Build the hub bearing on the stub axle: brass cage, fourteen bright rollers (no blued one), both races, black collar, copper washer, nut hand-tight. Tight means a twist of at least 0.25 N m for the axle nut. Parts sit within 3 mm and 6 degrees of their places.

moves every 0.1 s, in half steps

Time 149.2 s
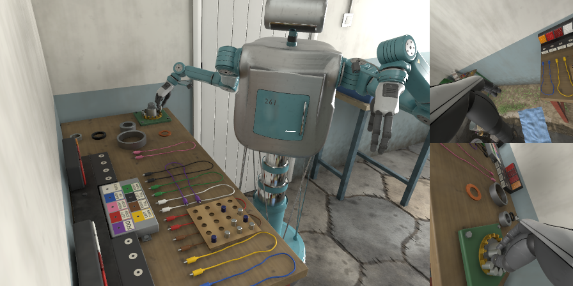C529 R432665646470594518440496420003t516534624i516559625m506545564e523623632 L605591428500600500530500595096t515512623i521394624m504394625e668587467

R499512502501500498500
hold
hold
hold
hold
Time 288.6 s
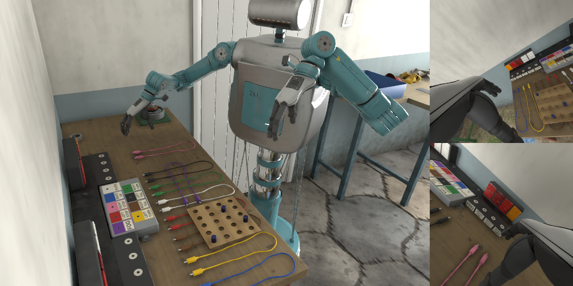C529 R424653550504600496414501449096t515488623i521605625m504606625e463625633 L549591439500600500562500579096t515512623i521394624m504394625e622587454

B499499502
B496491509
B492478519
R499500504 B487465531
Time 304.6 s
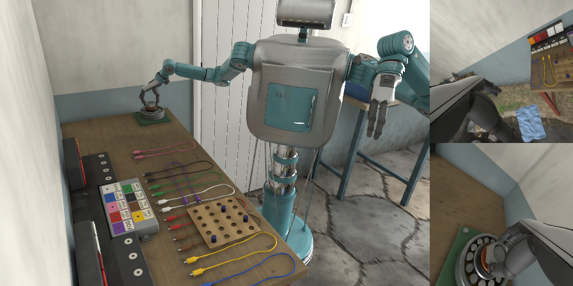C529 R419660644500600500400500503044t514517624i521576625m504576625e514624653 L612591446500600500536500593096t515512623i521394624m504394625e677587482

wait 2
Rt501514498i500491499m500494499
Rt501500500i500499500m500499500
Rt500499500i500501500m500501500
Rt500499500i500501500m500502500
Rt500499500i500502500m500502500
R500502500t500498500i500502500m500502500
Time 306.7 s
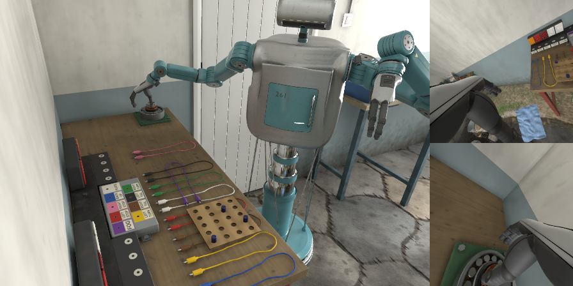C529 R410661638501600500400501507075t516500624i521590626m504590625e502623649 L612591446500600500536500593096t515512623i521394624m504394625e677587482

R445500549
R479500569t497505500
R516502575
R550502558t495500500
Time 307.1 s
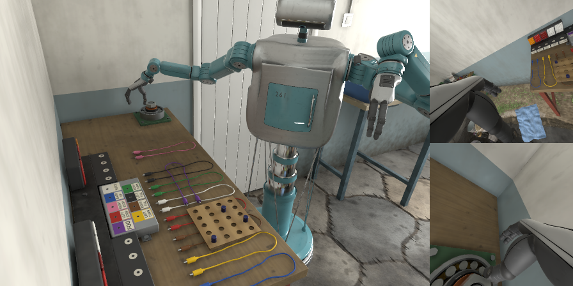C529 R401661649501600500400501508067t517508625i521590626m504590625e497619649 L612591446500600500536500593096t515512623i521394624m504394625e677587482

R573504529t496497500
R574502488t498495500
R557500452t501493500
R523500432t503494500
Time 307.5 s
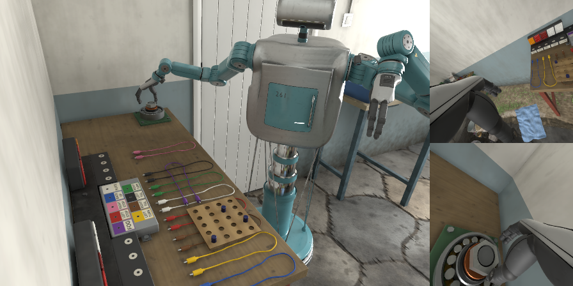C529 R415661649501600500400501507070t510505624i521590626m504590625e510624652 L612591447500600500536500593096t515512623i521394624m504394625e677587482

R486500425t505496500
R452500443t506500500
R428500474t506503500
R428500513t503505500
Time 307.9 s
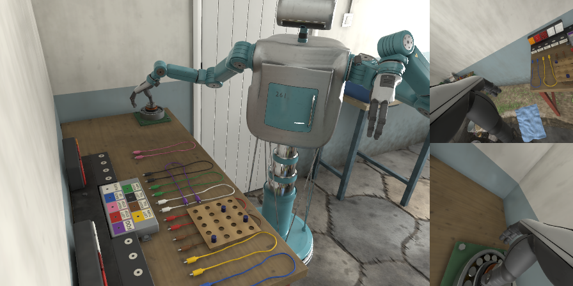C529 R408661638501600500400501507077t517498624i521590626m504590625e502624648 L612591446500600500536500593096t515512623i521394624m504394625e677587482

R445500547t500506500
R477500568
R514502575t496503501
R550502558t495500500
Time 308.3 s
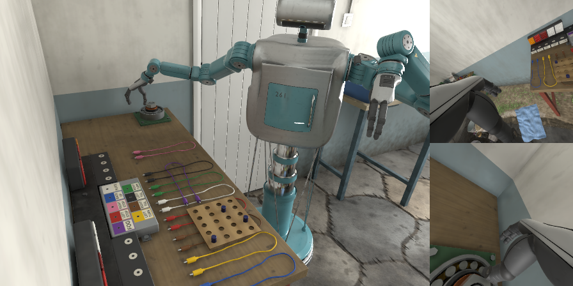C529 R401661649501600500400501508067t519507624i521590626m504590625e497620648 L612591446500600500536500593096t515512623i521394624m504394625e677587482

R575504527t495497500
R576502488t497494500
R557500452t500493500
R526500430t502494500e519514497
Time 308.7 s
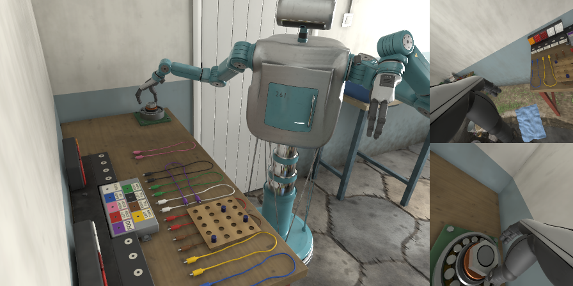C529 R415661649501600500400501507071t511504624i521590626m504590625e510624652 L612591447500600500536500593096t515512623i521394624m504394625e677587482

R488502424t504497500e483506487
R454502441t505500500
R429500472t505503501
R428500511t503505501
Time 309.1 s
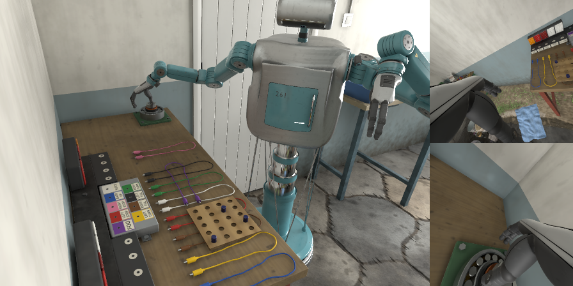C529 R407662638501600500400501507077t517498624i521590626m504590625e502624648 L612591446500600500536500593096t515512623i521394624m504394625e677587482

R445500549t500506501
R479500569t498506500
R516500575t495504500
R550502558t494500499
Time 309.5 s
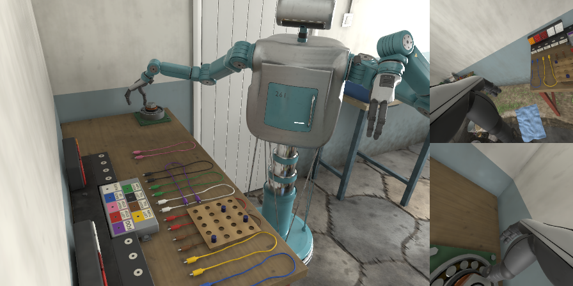C529 R401661649501600500400501508067t519508625i521590626m504590625e497620648 L612591446500600500536500593096t515512623i521394624m504394625e677587482

R574504527
R574504488t498494499
R557502452t501493500
R526500430t502494500
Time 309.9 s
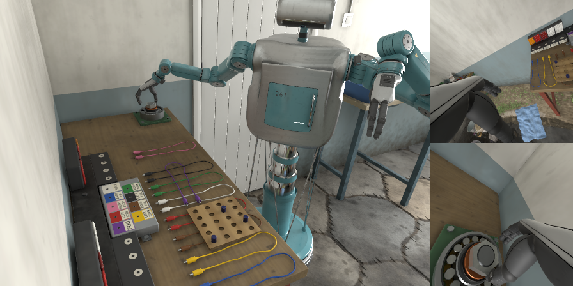C529 R415662649501600500400501507071t511504624i521590626m504590625e510624652 L612591447500600500536500593096t515512623i521394624m504394625e677587482

R486500425t504497500
R452500443t505500501
R429500472t505503501
R428500511t502504501
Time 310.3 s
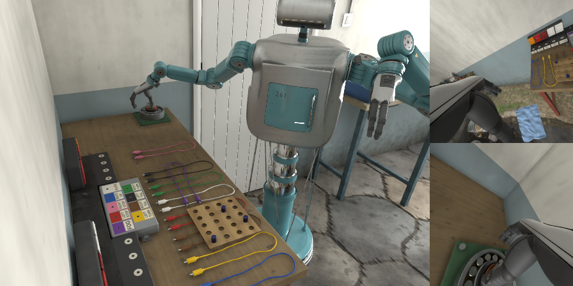C529 R410662638501600500400501507077t516498624i521590626m504590625e502625647 L612591446500600500536500593096t515512623i521394624m504394625e677587482

R445500547t500506501
R479500569t498506500
R516500575t496504500
R548502557t495501499
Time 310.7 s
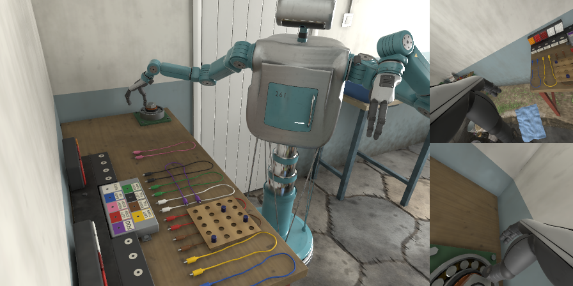C529 R401662649501600500400501508067t519508625i521590626m504590625e497621647 L612591446500600500536500593096t515512623i521394624m504394625e677587482

R574502527t495497499
R576502488t497494499
R559502452t500492500
R526502430t502493500
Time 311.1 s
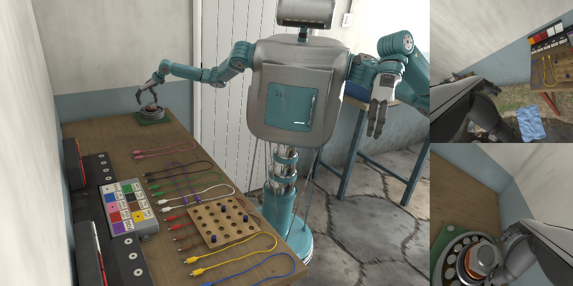C529 R415662649501600500400501507070t510504624i521590626m504590625e510625651 L612591447500600500536500593096t515512623i521394624m504394625e677587482

R486500425t504496500
R452500443t506500501
R429500472t505503501
R430500512t503505501
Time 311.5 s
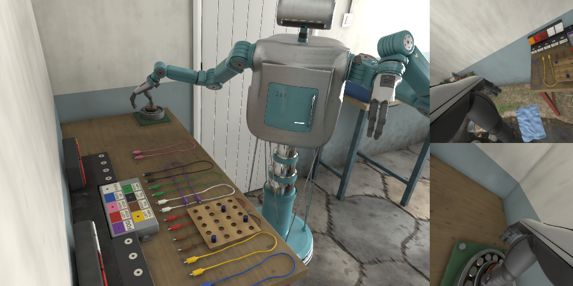C529 R407662638501600500400501507077t517497624i521590626m504590625e502625647 L612591446500600500536500593096t515512623i521394624m504394625e677587482

R445500547t500506501
R479500569t498506500
R516500575t495503500
R531502559t494500499
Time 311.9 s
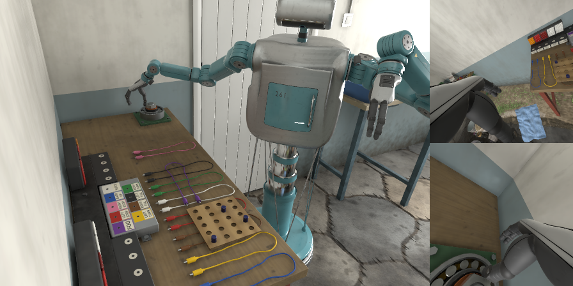C529 R401662649501600500400501508067t519508625i521590626m504590625e497621647 L612591446500600500536500593096t515512623i521394624m504394625e677587482

R523502529t495497499
Rt497496499
Rt498496500
Rt499497500
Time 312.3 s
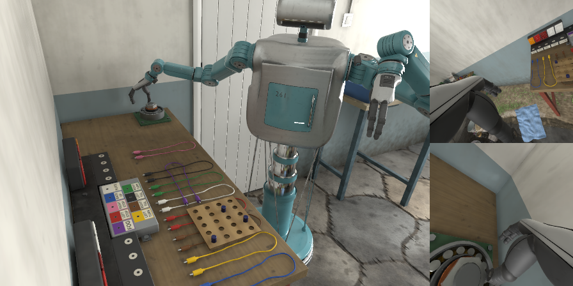C529 R404662653501600500400501507070t513505624i521590626m504590625e499622648 L612591446500600500536500593096t515512623i521394624m504394625e677587482

R518500501t500497500
R551500498t502499500
R566502481t502500500
R555502451
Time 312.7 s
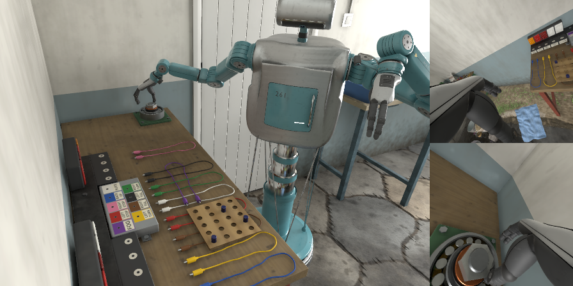C529 R411662653501600500400501508072t512503624i521590626m504590625e508625650 L612591447500600500536500593096t515512623i521394624m504394625e677587482

R523500432t504500501
R486500425e480504488
R452500443t505502501e449494482
R428500474t504505501
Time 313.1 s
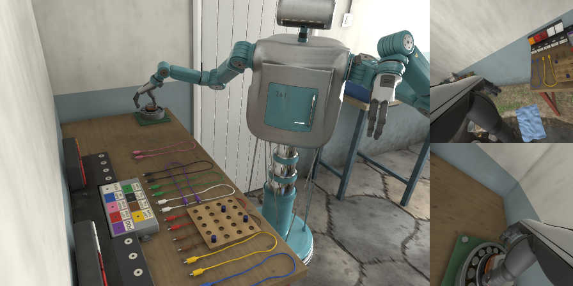C529 R412663639501600500400501507076t516499624i521590626m504590625e506626648 L612591446500600500536500593096t515512623i521394624m504394625e677587482

R426500512t502506500
R443500546t500505500
R477500566t498503500
R515500573t496500500
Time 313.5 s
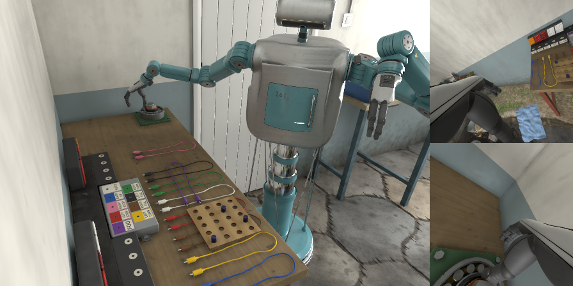C529 R400662646501600500400501507069t518506625i521590626m504590625e496622646 L612591446500600500536500593096t515512623i521394624m504394625e677587482

R548500557
R575504529t495492499
R574502488t498492499
R560504450t502488499
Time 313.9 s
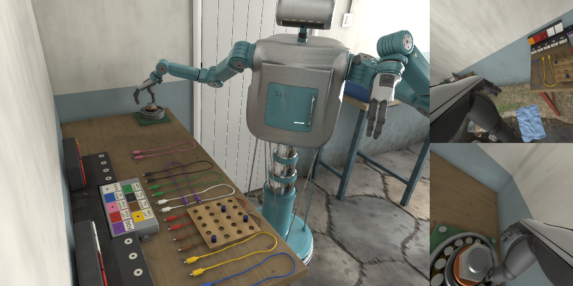C529 R411663653501600500400501508067t513508625i521590626m504590625e507625650 L612591447500600500536500593096t515512623i521394624m504394625e677587482

R538500446
R524500465t505497500
R515500490t502501501
R508500500t501503501
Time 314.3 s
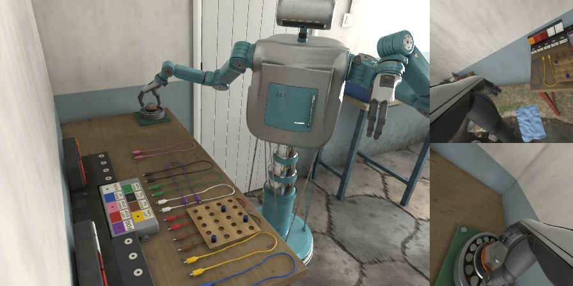C529 R419663645501600500400501507075t515500624i521590626m504590625e513628650 L612591446500600500536500593096t515512623i521394624m504394625e677587482

hold
hold
hold
hold
R501498496t500503500i500497500m500497500
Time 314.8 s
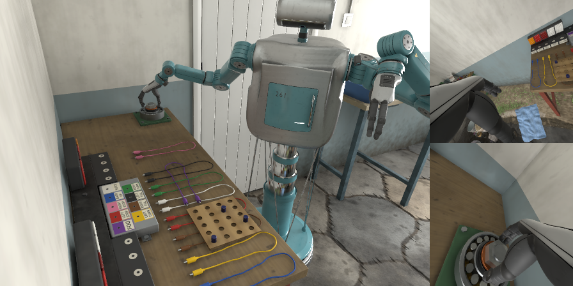C529 R419662645501600500400501507072t515503625i521590626m504590625e513628650 L612591446500600500536500593096t515512623i521394624m504394625e677587482

R502498494
R501498496500496500500t500503500
R501500498500494500500t500507500i500496500m500497500
Rt500501500i500499500m500499500
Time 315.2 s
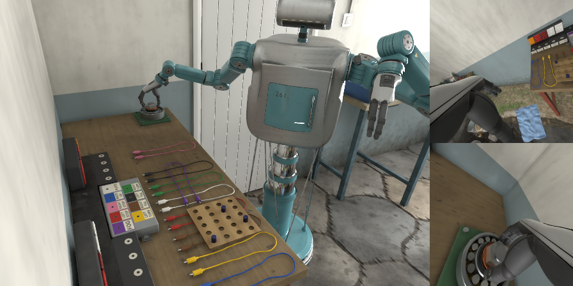C529 R419662644501600500400501505063t515508625i521586626m504586625e513627650 L612591446500600500536500593096t515512623i521394624m504394625e677587482

Rt500507500i500496500m500497500
Rt500498500i500502500m500501500
Rt500503500i500496500m500495500
Rt500503500i500496500m500495500
Ri500496500
Rt500503500i500496500m500495500
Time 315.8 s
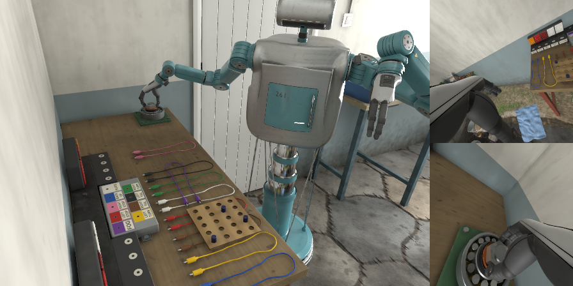C529 R419662644501600500400501505054t516512625i521581626m505581625e513627650 L612591446500600500536500593096t515512623i521394624m504394625e677587482

Rt500503500i500495500m500495500
Rt500503500m500495500
Rt500504500i500495500m500495500
Rt500499500i500499500m499500500
Rt500512498i500492499m500496499
